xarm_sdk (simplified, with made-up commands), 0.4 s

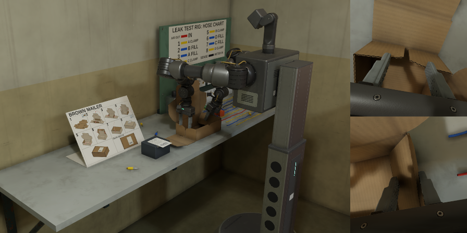R 485 -94 863, 43 5 -90, 1 -100 -5, 35. L 477 142 887, 1 0 -100, 100 0 1, 60. Base. Camera -912 1780 1721, 63 -70 -34, -74 -67 1
right.set_servo_cartesian([485.0, -94.4, 863.0, -176.6, -25.3, -0.7])
right.set_gripper_position(267)
left.set_servo_cartesian([476.9, 141.8, 887.2, 179.2, -0.1, 89.9])
left.set_gripper_position(466)
base.move(0.0, 0.0, 0.0)

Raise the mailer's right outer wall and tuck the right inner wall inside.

right.set_servo_cartesian([487.0, -103.1, 837.6, -180.2, -24.9, -0.2])
right.set_gripper_position(118)
left.set_servo_cartesian([479.4, 142.3, 875.5, 180.0, -0.2, 90.0])
left.set_gripper_position(512)
